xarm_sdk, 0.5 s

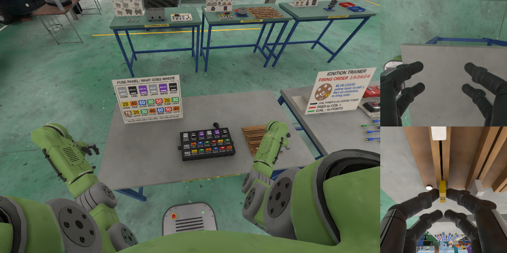R 415 -611 49, 0 -57 -82, 100 0 0, 6, tips 19 -12 146, 18 10 147, -18 8 147, -18 -9 146. L 416 462 130, 0 0 -100, 100 1 0, 60, tips 19 38 147, 18 -38 147, -18 -37 147, -18 38 146. Base. Head -7 56. Camera 104 -9 817, 55 -7 -83, -12 -99 0
right.set_servo_cartesian([414.6, -610.6, 48.7, 179.9, 35.0, 89.9])
right.set_gripper_position(39)
right.move_thumb(18.8, -11.7, 146.4)
right.move_index(18.4, 10.0, 147.0)
right.move_middle(-18.4, 8.3, 146.6)
right.move_ring(-18.4, -9.5, 146.3)
left.set_servo_cartesian([415.6, 462.2, 130.3, 180.0, -0.1, 90.3])
left.set_gripper_position(401)
left.move_thumb(18.8, 37.7, 146.5)
left.move_index(18.4, -37.8, 146.7)
left.move_middle(-18.4, -37.5, 146.7)
left.move_ring(-18.4, 37.8, 146.5)
base.move(0.0, 0.0, 0.0)
head.move(-6.9, 55.9)

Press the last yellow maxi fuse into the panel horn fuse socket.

right.set_servo_cartesian([414.5, -610.5, 48.6, 179.8, 35.0, 89.8])
right.set_gripper_position(0)
right.move_thumb(18.8, 6.3, 137.6)
right.move_index(18.4, -16.5, 131.5)
right.move_middle(-18.4, -19.6, 130.4)
right.move_ring(-18.4, 18.0, 131.2)
left.set_gripper_position(404)
left.move_thumb(18.9, 38.4, 146.5)
left.move_index(18.4, -38.5, 146.4)
left.move_middle(-18.4, -37.2, 146.7)
left.move_ring(-18.4, 38.2, 146.5)
base.move(-0.1, 0.1, 0.0)
